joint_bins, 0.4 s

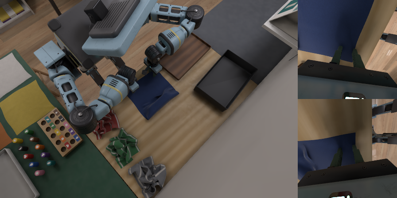R joints 134 18 -103 128 -88 76 21, 334 -33 13, 1 1 -100, -100 3 0, 32. L joints 126 41 -97 138 88 -84 4, 344 141 13, 0 0 -100, -100 4 0, 32. Torso joints 307. Base. Camera 701 -241 1004, -23 23 -94, 70 71 0

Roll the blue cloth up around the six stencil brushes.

128 128 128 128 129 128 127 60 128 128 128 128 128 128 128 60 128 128 128 128
